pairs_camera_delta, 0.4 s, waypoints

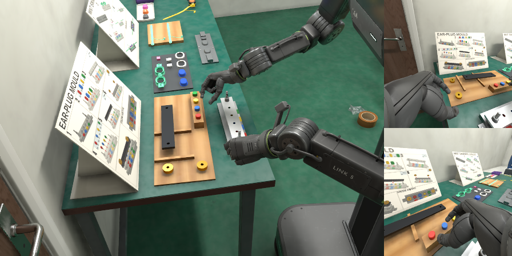R 48 -97 1194, -46 86 24, -60 -50 63, 17, tips 13 18 105, 13 60 106, 5 36 62, -8 34 56, -18 33 50. L 116 47 931, -4 13 99, 99 -15 6, 18, tips 12 -18 104, 13 -61 106, 5 -36 62, -9 -34 55, -18 -33 50. Base. Camera 812, -7 -75 -66

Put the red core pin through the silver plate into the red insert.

R: position x=-27 y=+53 z=+16 rotation rx=-0.3 ry=-3.3 rz=-3.1 grip=-1 thumb thumb_x=+0 thumb_y=+0 thumb_z=+0 index index_x=+0 index_y=+0 index_z=+0 middle middle_x=+0 middle_y=+0 middle_z=+0 ring ring_x=+0 ring_y=+0 ring_z=+0 little little_x=+0 little_y=+0 little_z=+0 | L: position x=+0 y=+0 z=+0 rotation rx=+0.0 ry=+0.1 rz=+0.1 grip=+1 thumb thumb_x=+0 thumb_y=+1 thumb_z=+0 index index_x=+0 index_y=+0 index_z=+0 middle middle_x=+0 middle_y=+0 middle_z=+0 ring ring_x=+0 ring_y=+0 ring_z=-1 little little_x=+0 little_y=+0 little_z=+0
